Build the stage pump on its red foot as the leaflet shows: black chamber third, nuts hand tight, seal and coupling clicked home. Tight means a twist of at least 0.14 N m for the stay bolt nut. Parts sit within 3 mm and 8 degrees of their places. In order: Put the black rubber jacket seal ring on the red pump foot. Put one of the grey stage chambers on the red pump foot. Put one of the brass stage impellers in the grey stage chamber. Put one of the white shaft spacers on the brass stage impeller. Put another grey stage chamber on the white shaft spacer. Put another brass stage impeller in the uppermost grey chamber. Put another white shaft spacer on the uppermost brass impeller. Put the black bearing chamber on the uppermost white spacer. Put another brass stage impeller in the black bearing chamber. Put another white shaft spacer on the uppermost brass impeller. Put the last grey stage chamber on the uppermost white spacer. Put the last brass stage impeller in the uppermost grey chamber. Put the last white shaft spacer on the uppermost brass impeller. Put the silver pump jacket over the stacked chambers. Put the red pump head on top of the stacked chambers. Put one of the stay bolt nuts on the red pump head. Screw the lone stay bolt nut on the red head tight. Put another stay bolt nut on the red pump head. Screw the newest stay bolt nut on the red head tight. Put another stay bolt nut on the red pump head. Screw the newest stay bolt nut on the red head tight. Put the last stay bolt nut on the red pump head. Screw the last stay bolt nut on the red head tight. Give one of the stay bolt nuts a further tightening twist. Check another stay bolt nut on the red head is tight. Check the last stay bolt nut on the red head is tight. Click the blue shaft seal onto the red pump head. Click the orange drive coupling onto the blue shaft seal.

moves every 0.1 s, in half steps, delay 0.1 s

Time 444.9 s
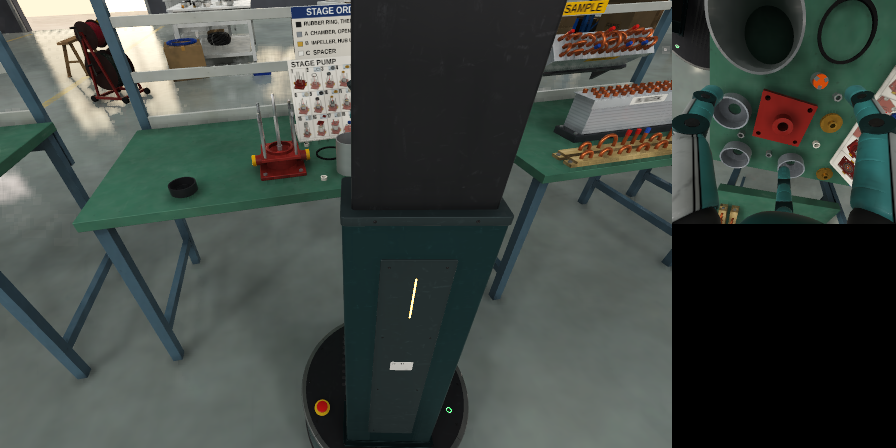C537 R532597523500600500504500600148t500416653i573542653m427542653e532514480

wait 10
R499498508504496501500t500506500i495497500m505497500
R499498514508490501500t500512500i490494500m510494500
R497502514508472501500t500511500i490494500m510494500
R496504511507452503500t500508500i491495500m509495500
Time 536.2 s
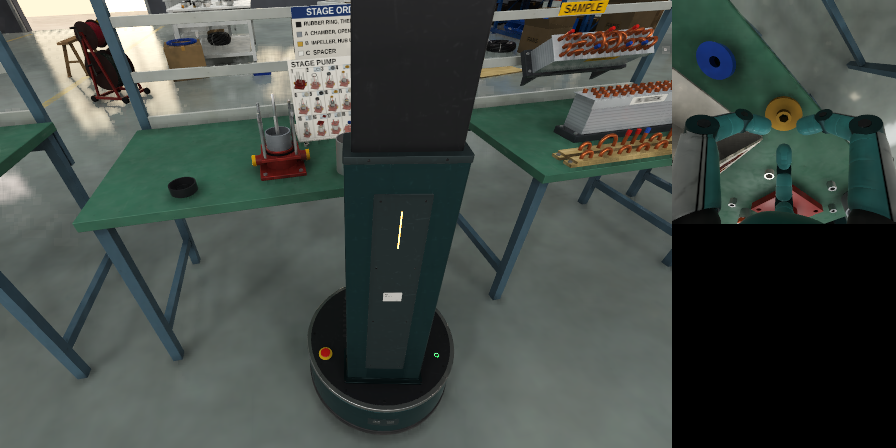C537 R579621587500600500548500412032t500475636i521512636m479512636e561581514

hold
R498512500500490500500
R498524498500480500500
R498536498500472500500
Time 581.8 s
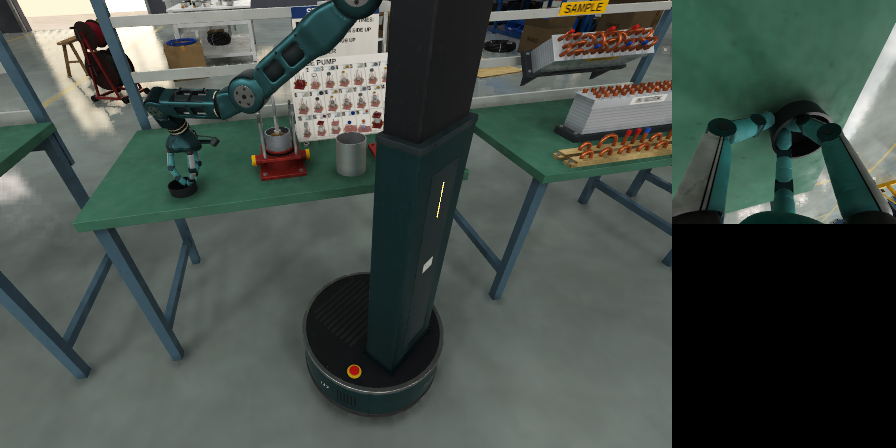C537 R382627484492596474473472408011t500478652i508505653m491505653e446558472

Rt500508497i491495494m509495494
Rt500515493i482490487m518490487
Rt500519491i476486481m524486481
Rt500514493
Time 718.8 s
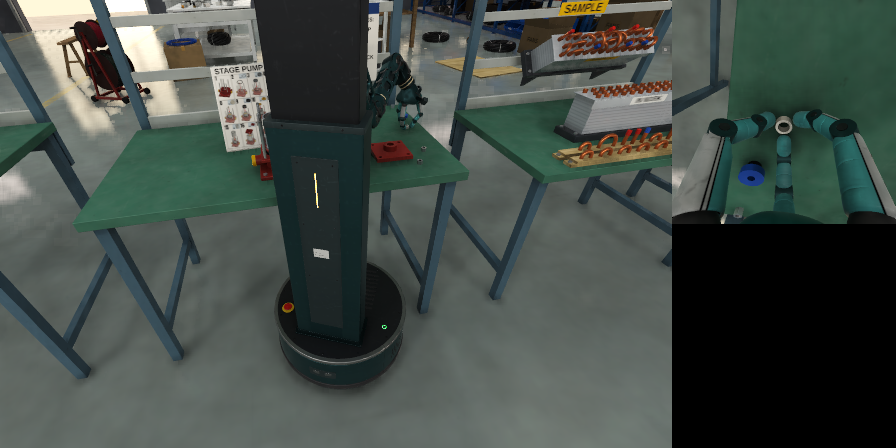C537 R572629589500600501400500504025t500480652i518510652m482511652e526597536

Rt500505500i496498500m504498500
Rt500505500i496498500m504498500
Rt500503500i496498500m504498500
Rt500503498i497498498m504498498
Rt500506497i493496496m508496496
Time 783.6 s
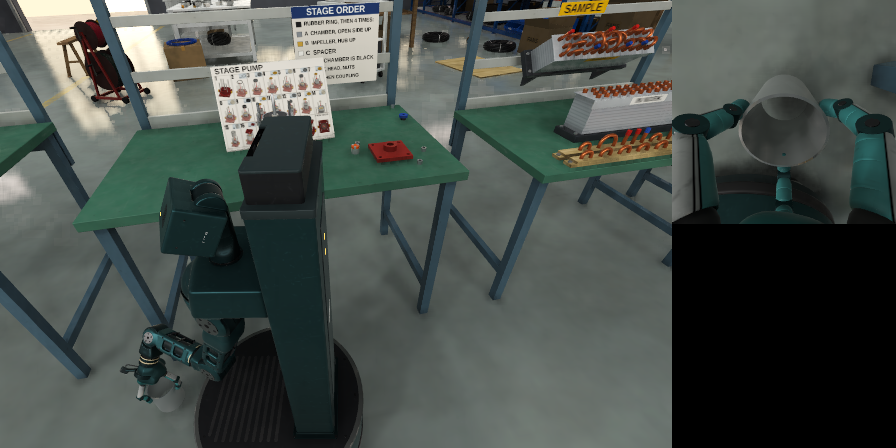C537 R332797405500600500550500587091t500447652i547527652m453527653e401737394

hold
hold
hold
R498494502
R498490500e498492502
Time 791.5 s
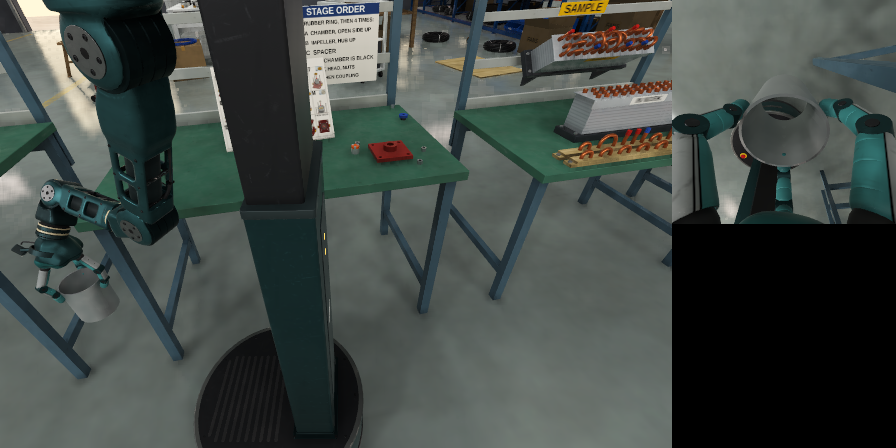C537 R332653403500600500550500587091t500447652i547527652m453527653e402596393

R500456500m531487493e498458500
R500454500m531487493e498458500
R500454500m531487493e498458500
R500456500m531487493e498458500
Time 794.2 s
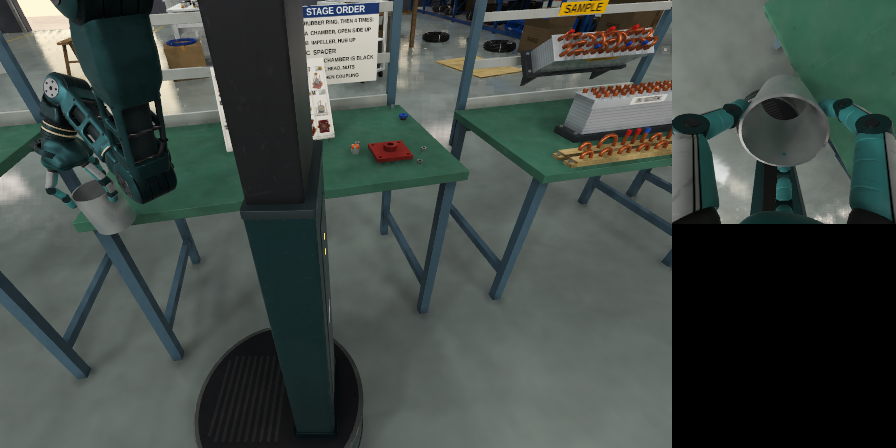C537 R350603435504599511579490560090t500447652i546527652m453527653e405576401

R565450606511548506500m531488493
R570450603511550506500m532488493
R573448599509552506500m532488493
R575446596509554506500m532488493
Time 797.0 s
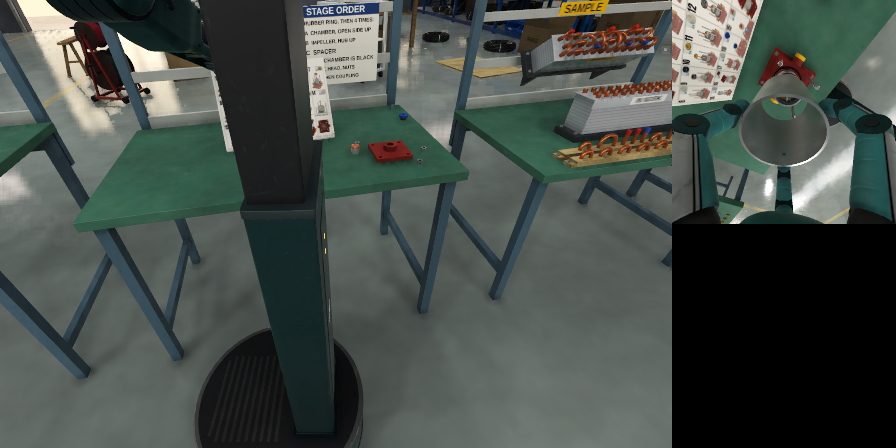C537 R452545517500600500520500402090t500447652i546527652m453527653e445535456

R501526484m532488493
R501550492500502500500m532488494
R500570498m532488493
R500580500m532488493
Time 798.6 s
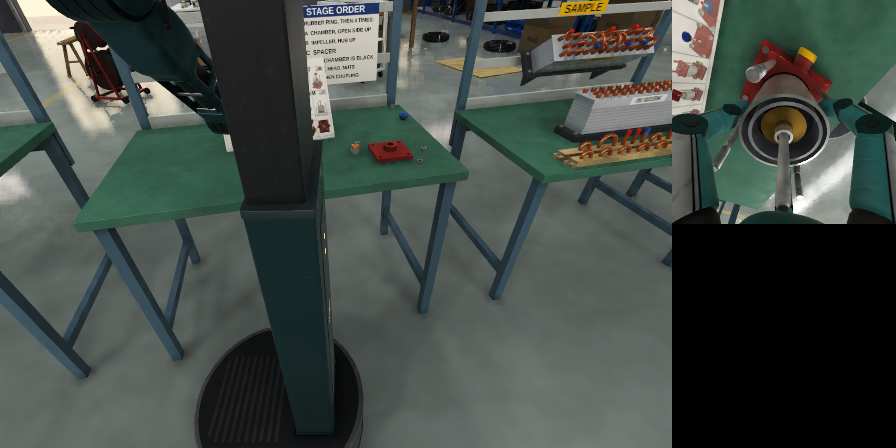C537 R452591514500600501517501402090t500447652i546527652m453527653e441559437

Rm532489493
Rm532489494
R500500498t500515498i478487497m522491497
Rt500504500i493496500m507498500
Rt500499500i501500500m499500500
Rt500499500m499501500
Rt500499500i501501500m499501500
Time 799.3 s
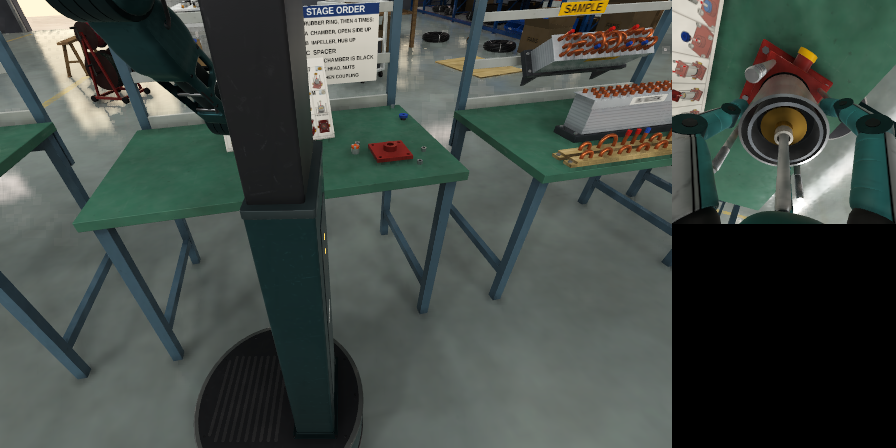C537 R452591514500600501517501402094t500445652i548528653m452528653e441559437

Rt500498500i502501500m498501500
Rt500494500i505503500m495503500
Rt500493500
Rt500496501m498501500
hold
R500496500t500501500
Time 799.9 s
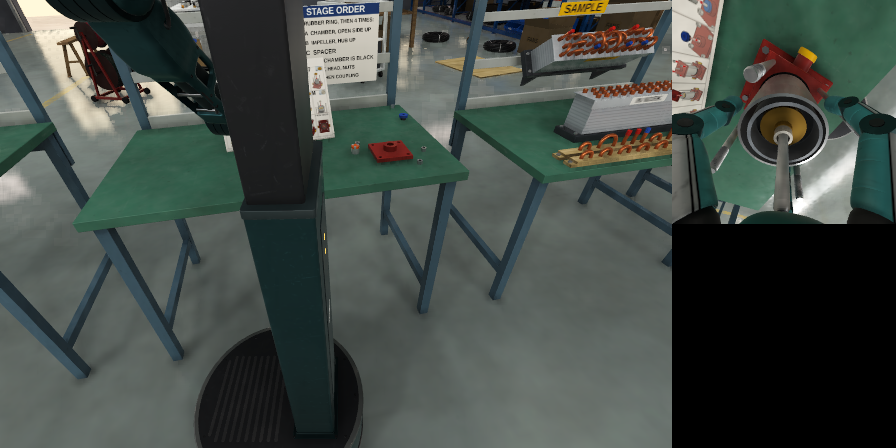C537 R452591514500600501517501402107t500438652i553531653m447531653e441559437

R500484500
R500466500
R500440500
R500420500
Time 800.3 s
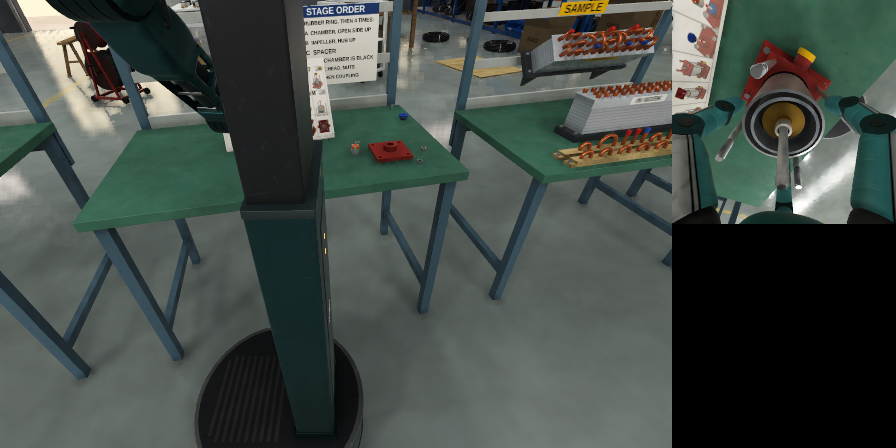C537 R452587514500600501517501402106t500439652i553531653m447531653e441559438

R500410502
R500416500
R500434500
R500458500
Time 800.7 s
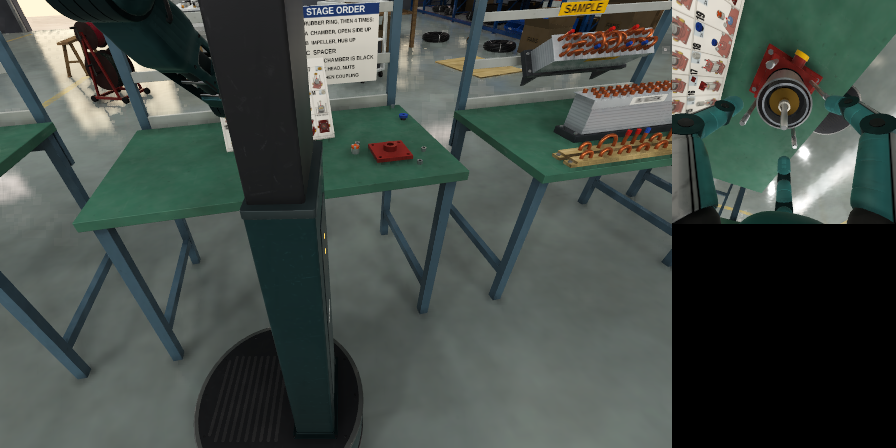C537 R452569514500600501517501402106t500439652i553531652m447531653e443552444

R500480500
hold
hold
R500500498
R503496496496498499500t500506500i495497500m505497500
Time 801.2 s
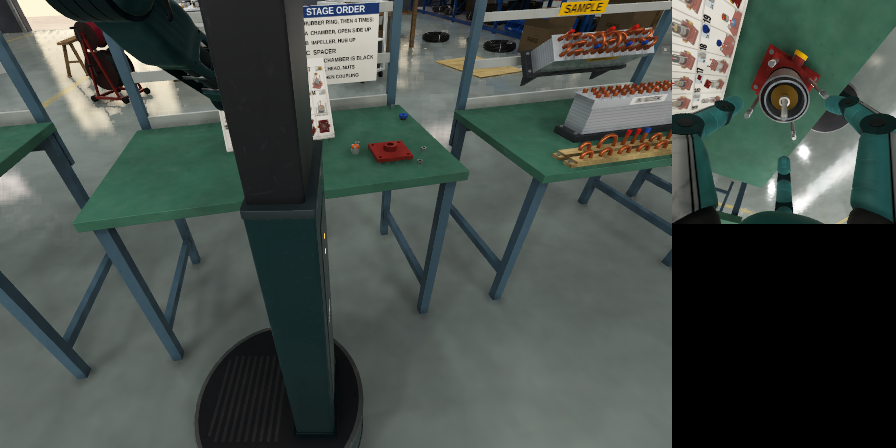C537 R452565514500600501517501402106t500439652i553531652m447531653e443549447

R505492495494498499500t500512500i490494500m509495500
R510494490488496498500i490494500m510494500
R511498486484494499500t500507500i490494500m510494500
R508500489t500504500i490494500m510494500
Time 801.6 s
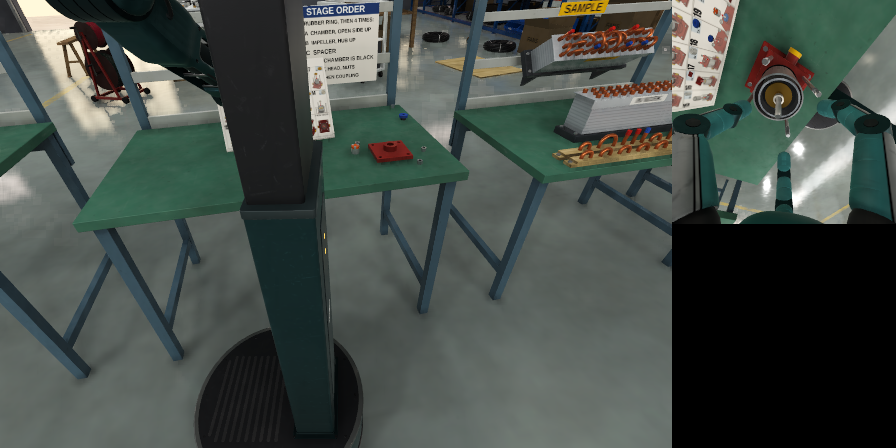C537 R453564512501600495520494402084t500450652i544525652m456525653e444547448

Rt500509500i496497500m505497500
Rt500504500i496497500m505497500
Rt500505500i497498500
Ri496498499m504498499
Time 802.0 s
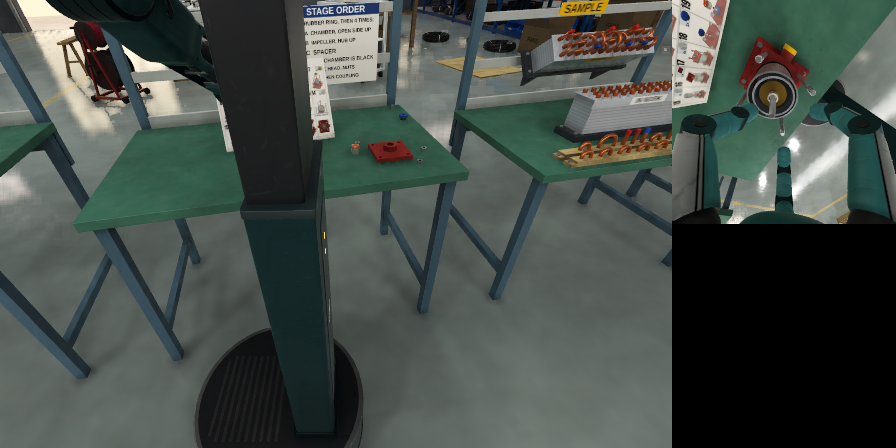C537 R454564511501600492521492403068t500457652i537521653m464521653e445546449

Rt500501500i499499500m502499500
Rt500503500i496498499m505497499 B496500501
Rt500510498i487493497m513492496 B489500504
Rt500502500i500500501m499501500 B479500507
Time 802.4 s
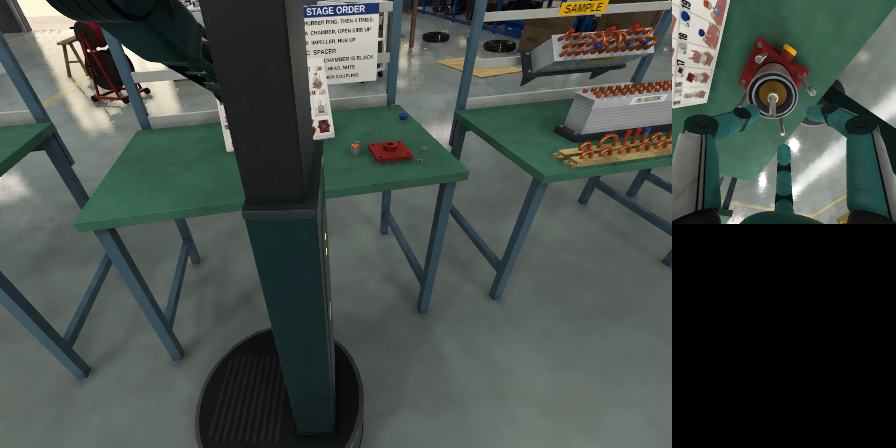C537 R454564511501600492521492403059t500460652i532519652m469518652e445546449

Ri504502501 B469500511
Rt500496501 B459500513
B452499516
B445499519
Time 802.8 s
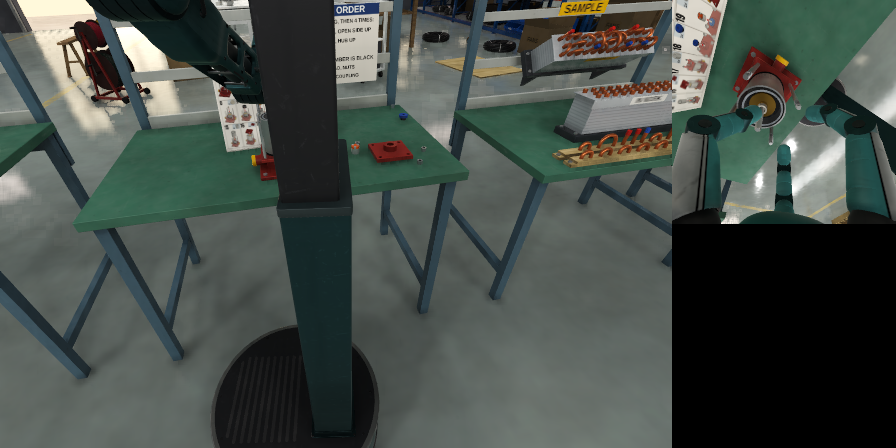C537 R465564511501600492524492403060t500461652i533519652m467519652e455546449

B439499520
R500500500 B434499521
B431498523
B429498523
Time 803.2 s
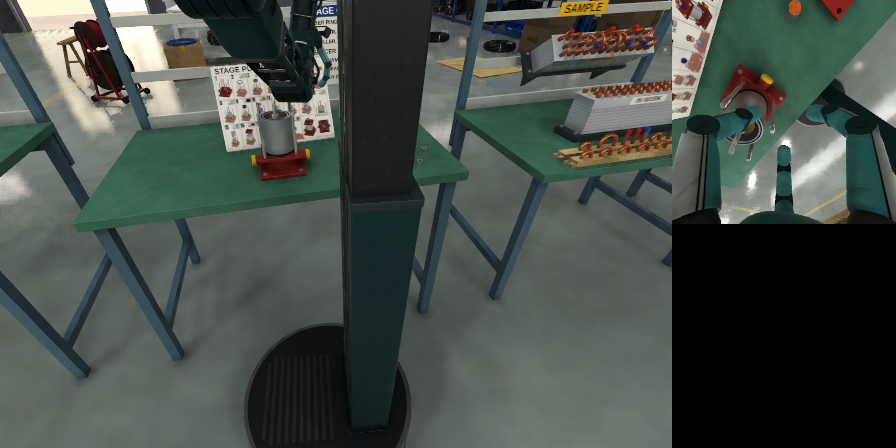C537 R483564512502600492530492405061t500461652i534519652m466520652e477546449

R500500500 B429498522
B430499522
B433499521
B436499521
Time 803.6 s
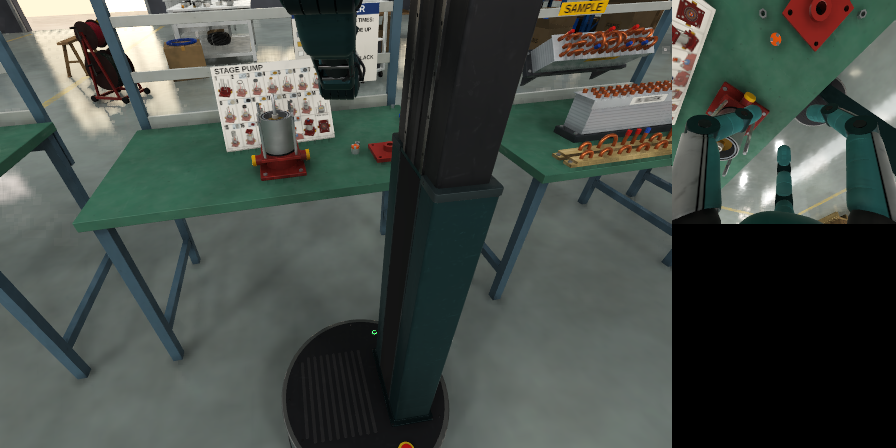C537 R504564515502600492536492407061t500461652i534519652m466520652e502546451

B441499520
B448499517
R498500500 B456499514
B464499511
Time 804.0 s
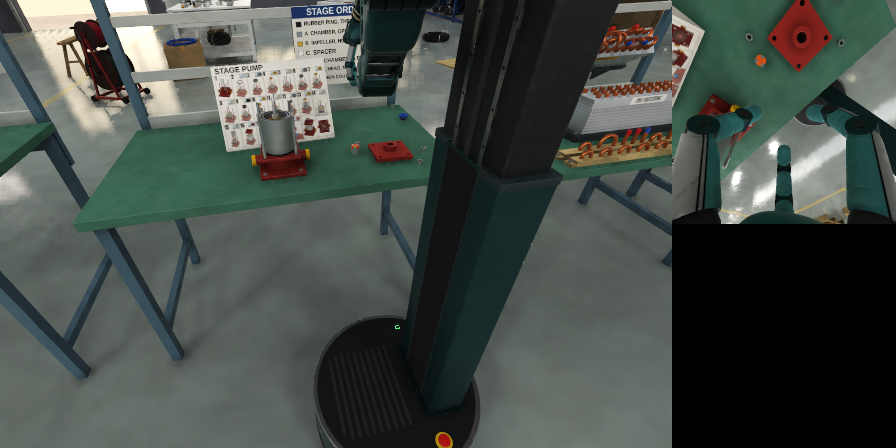C537 R521564518502600492541492409061t500461652i534519652m466520652e523546454

B473499508
B483500505
B492500501
hold
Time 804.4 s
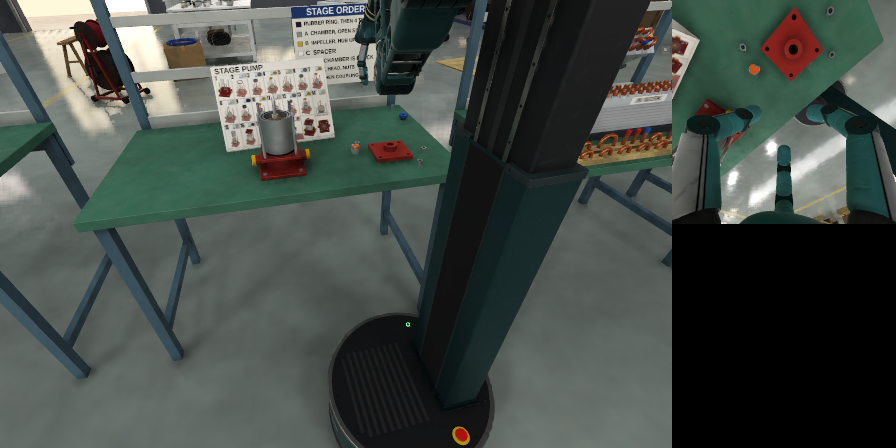C537 R528564520502600492543492410061t500461652i534519652m466520652e533546456

hold
hold
hold
hold
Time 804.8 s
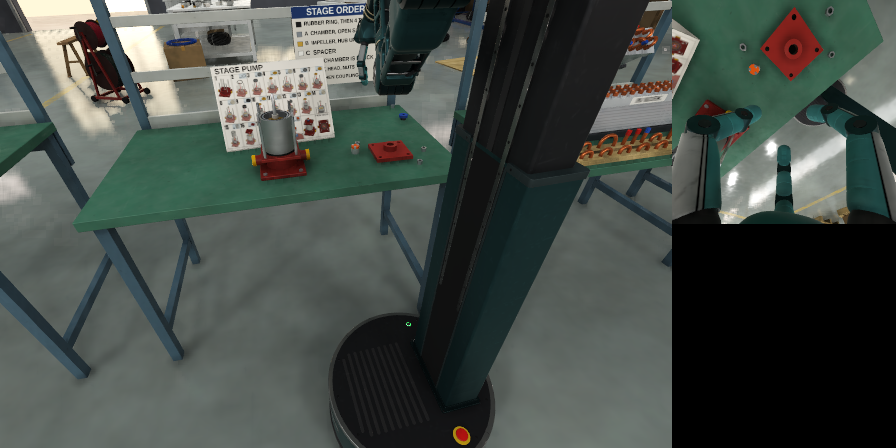C537 R527564519503600492543492410061t500461652i534519652m466520652e533546456

hold
hold
hold
R504512503500502500500
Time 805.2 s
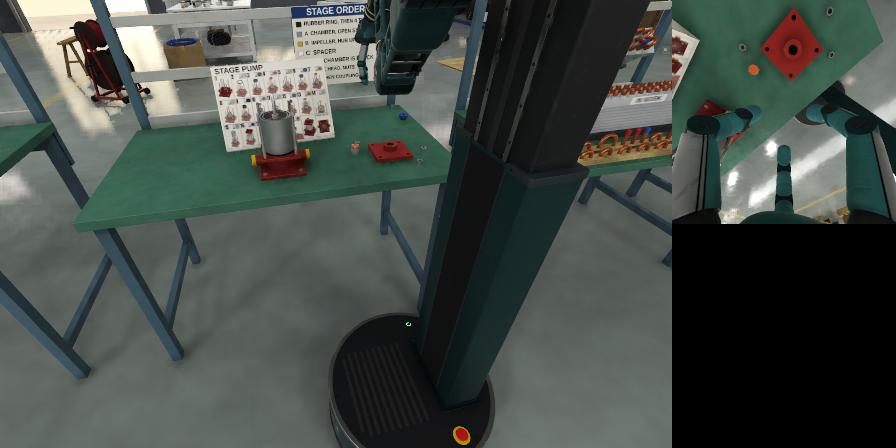C537 R528564519503600492543492410061t500461652i534519652m466520652e533546456

R513528509502506500500
R524556515504510501500
R533580520504514501500
R540598524506516501500
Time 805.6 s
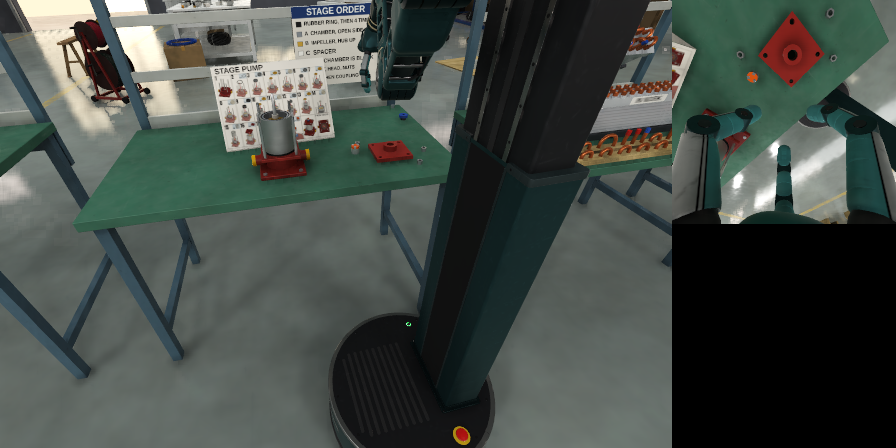C537 R531573522502600493539493408061t500461652i534519652m466520652e534548454

R544606527506518501500
R544614527508520501500
R542612526508520501500
R536606523508518501500
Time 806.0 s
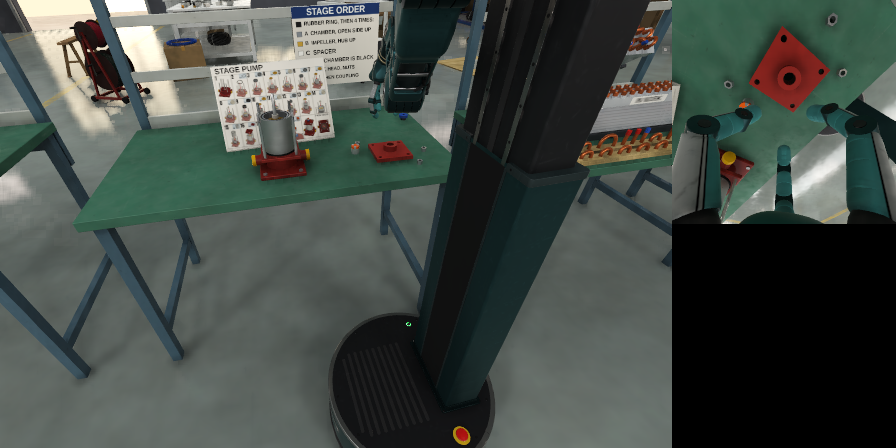C537 R540595527500600497526497403061t500461652i534519652m466520652e538554449

R531594520506514501500
R518572512504508501500
R509544506504504499500
R502520502
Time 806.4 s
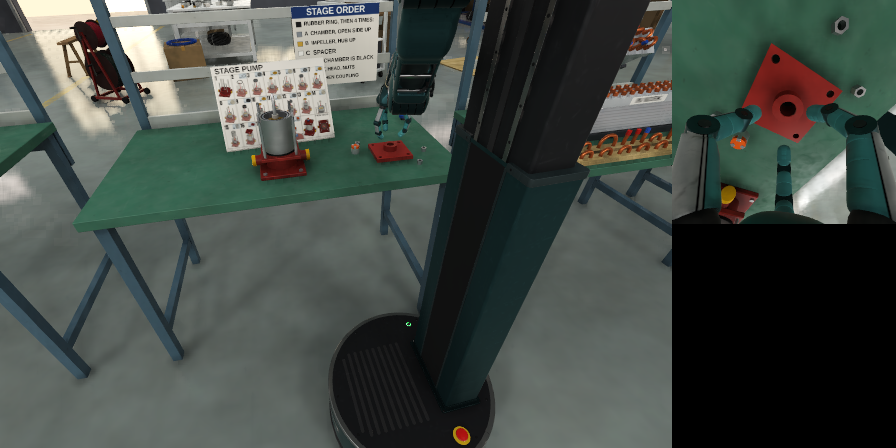C537 R545613531499600499518499402061t500461652i534519652m466520652e541555448

R500506500
hold
hold
R507514497
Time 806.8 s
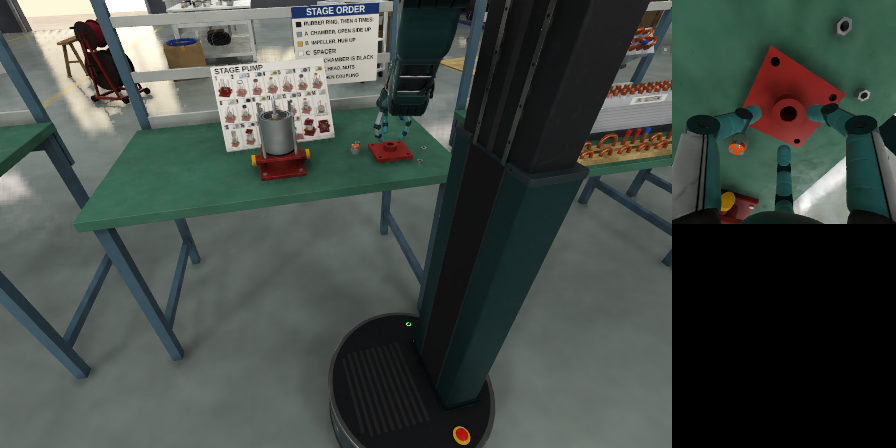C537 R545614531500600500517500402061t500461652i534519652m466520652e540556448

R511528496
R509536496
R504532499
R500530498
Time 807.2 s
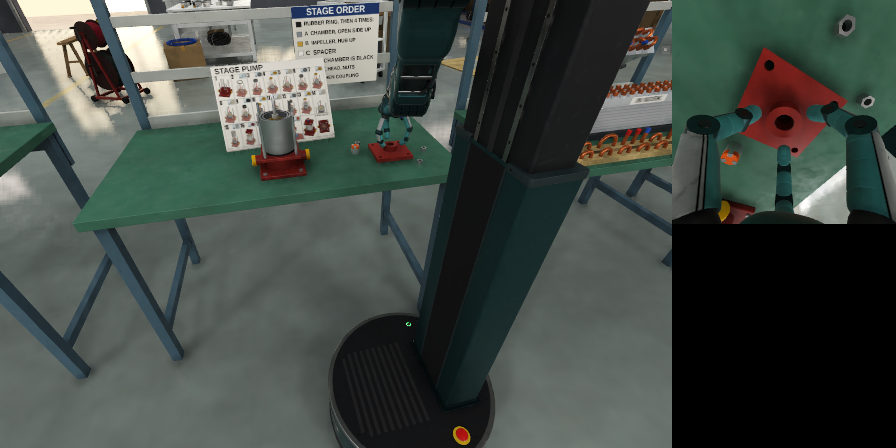C537 R547620530500600500517500402061t500461652i534519652m466520652e541556447

R500524500
R500514500
hold
hold
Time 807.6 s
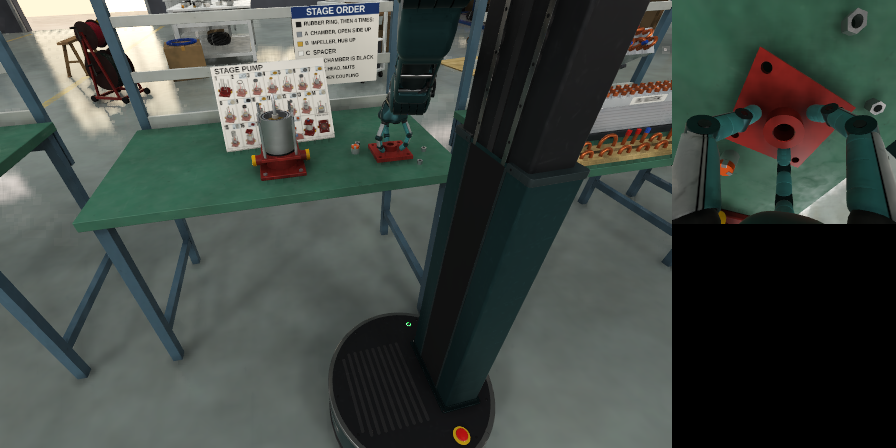C537 R547624530500600500517500402061t500461652i534519652m466520652e541555448

Rt500502500i498499500m502499500
Rt500505500i496498500m504498500
Rm504498500
Rt500505500i496498500m504498500
Rt500505500i496498500m504498500
Rt500505500i496498500m504498500
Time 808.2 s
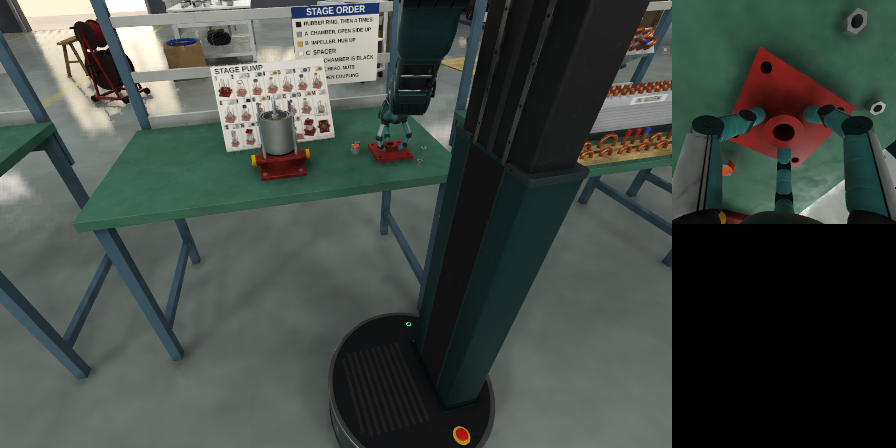C537 R547624530500600500517500402052t500466652i530517652m470517652e541555448

Rt500505500i496498500m504498500
Rt500499500i496498500m499500500
Rt500501500i499499500m502499500
Rt500512496i487493495m514492495
Rt500522491i476486487m527484487
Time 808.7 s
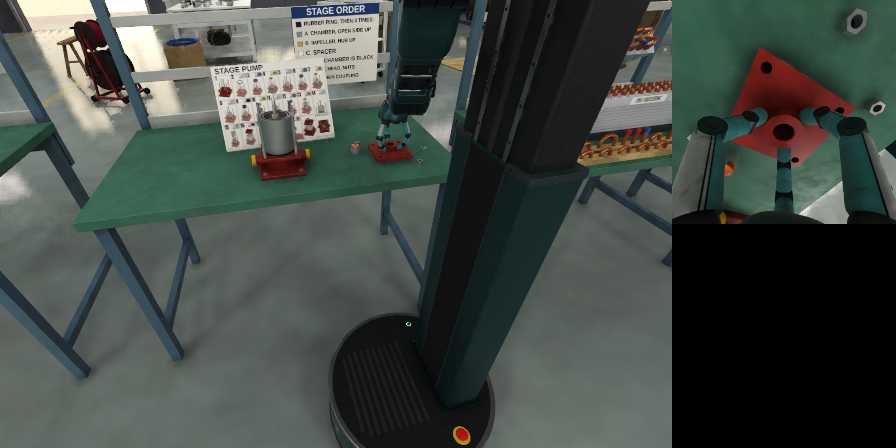C537 R547624530500600500517500402045t500469653i526515653m472516653e541555448

Rt500528486i468482480m533481479
Rt500527487i469482481m533481480
hold
Ri470483482
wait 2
R498486498
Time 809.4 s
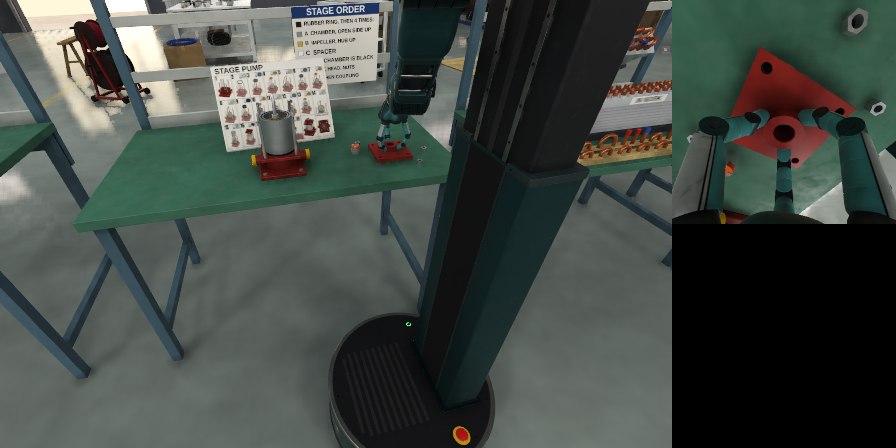C537 R547625530500600500517500402041t500472652i524514651m474515652e541555448

R498474498
R500454502
R495440503500496500500
R481426503500484500500
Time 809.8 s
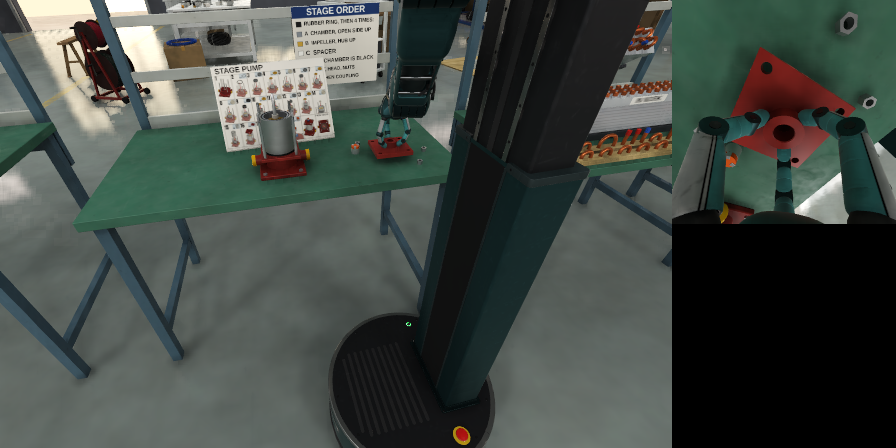C537 R547619530500600500518500402041t500472652i524514651m474515652e541556447

R461422501500470500500
R439418501500454502500
R422418502498442502500
R416416502498436500500
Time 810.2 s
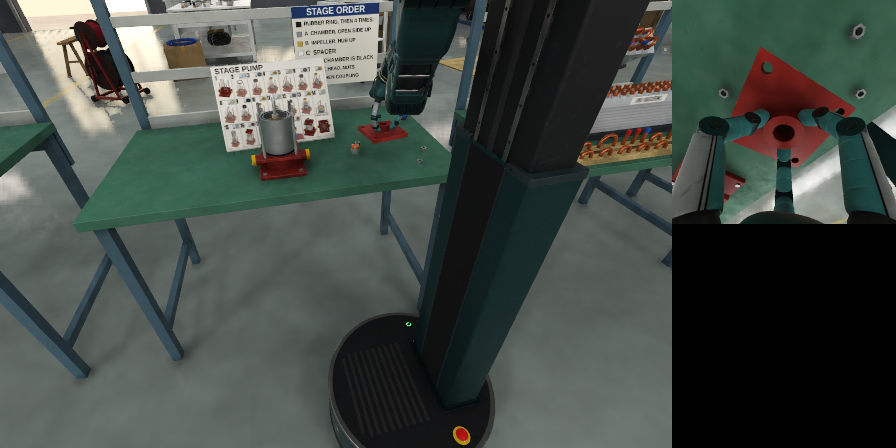C537 R537604530500600500542500409041t500472652i524514651m474515652e539555448

R414420500500434500500
R413422500500432502500i473485485m534480480
R413424500500432502500
R413422500500434502500i474486485m534479480
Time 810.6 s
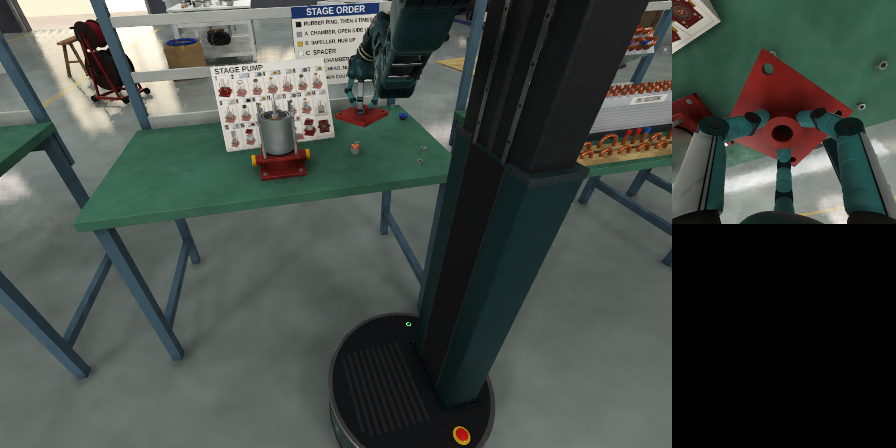C537 R519588531500600499580499439040t500472652i522513651m472516653e534548455

R413422498498434502500i473486484m534479479
R411422497500434502500i473486484m533479479
R413422498500436502500i473486484m533479479
R419428497500442502500i473486484m533478479
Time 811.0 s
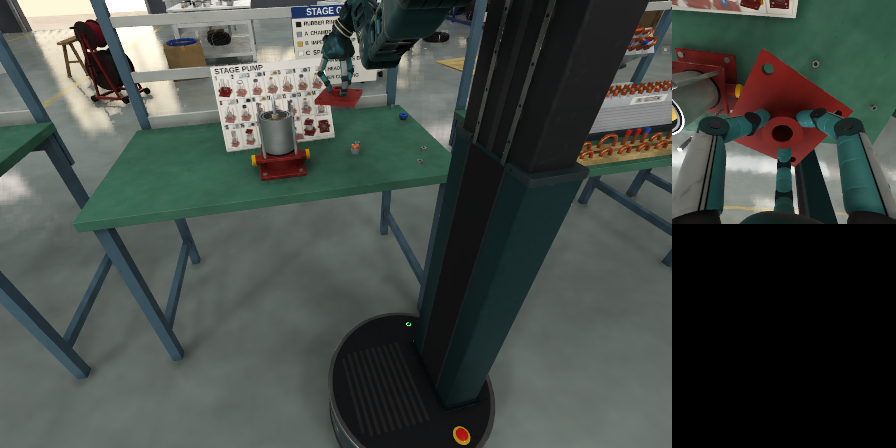C537 R500573531500600499599500484040t500472652i522513651m472516653e526533464

R430434495502450502500i473486484m533478479
R448452494502464502500i473486484m533478479
R468466496502478502500i473486484m533478479
R486482497i473486485m533478479
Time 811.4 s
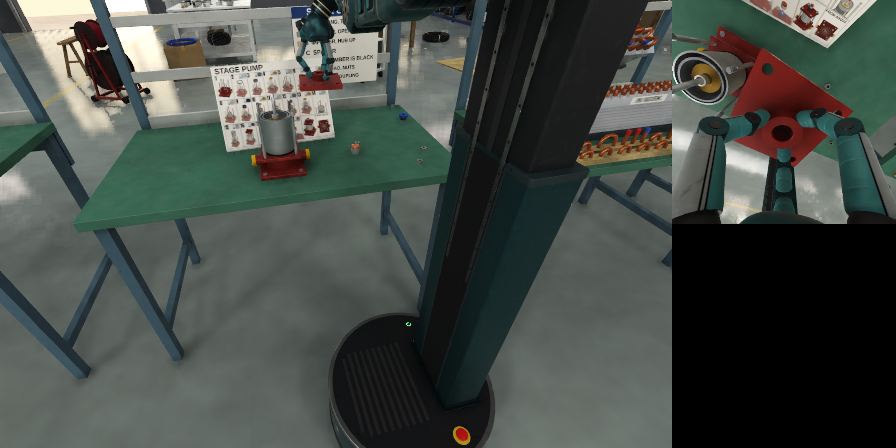C537 R487562531500600500599500516040t500472652i522513651m472516653e518516469

R498490498500498500500i473487485m533478479
Ri473487485m533478479
Rt499526488i473487485m533477479
Rt499526488i473487485m533477479
Rt499526488i473487485m533477479
Rt499526488i473487485m533477479
R502492498t499526488i473487485m533477479
